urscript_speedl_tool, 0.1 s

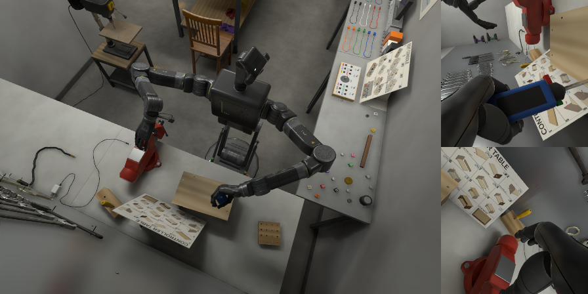R -372 1049 506, -16 99 7, -41 0 -91, 96, tips 15 -12 123, 21 105 124, 4 106 125, -13 107 121, -28 104 102. L -22 1037 175, -54 53 -66, 79 6 -60, 8, tips 13 -34 123, 21 -64 125, 5 -48 123, -12 -55 121, -28 -55 109. Base. Camera 1380, -1 91 41, 100 1 0

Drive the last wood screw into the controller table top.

speedl(in_tool([0.000, 0.000, 0.000, 0.00, 0.00, 0.00]), a=5) # right
rq_move(1) # right
set_thumb([0.000, 0.000, 0.000]) # right
set_index([0.000, 0.000, 0.000]) # right
set_middle([0.000, 0.000, 0.000]) # right
set_ring([0.000, 0.000, 0.000]) # right
set_little([0.000, 0.000, 0.000]) # right
speedl(in_tool([0.020, 0.236, 0.004, -0.29, 0.00, -0.13]), a=5) # left
rq_move(255) # left
set_thumb([0.000, 0.000, 0.000]) # left
set_index([0.000, 0.000, 0.000]) # left
set_middle([0.000, 0.000, 0.000]) # left
set_ring([0.000, 0.000, 0.000]) # left
set_little([0.000, 0.000, 0.000]) # left
set_base([0.000, 0.000, 0.00])
